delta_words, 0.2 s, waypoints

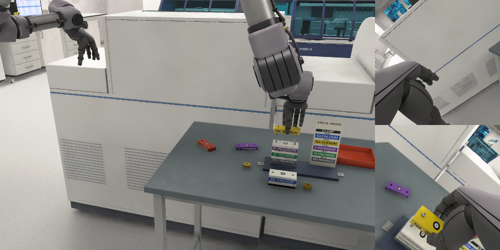R 355 467 1098, 0 100 0, 23 0 97, 29, tips 15 25 124, 23 70 125, 5 69 125, -13 68 122, -32 64 110. L -405 269 1351, 0 100 0, -28 0 -96, 96, tips 15 12 123, 26 -105 124, 5 -106 125, -16 -106 122, -40 -102 103. Base. Camera 628, 0 38 92, 100 1 0

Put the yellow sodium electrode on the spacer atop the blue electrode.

R left 2 up 38 near 7 tipaway 0 close 14t506543479i498475491m500485494r501492498l500500500 L right 0 B500500500
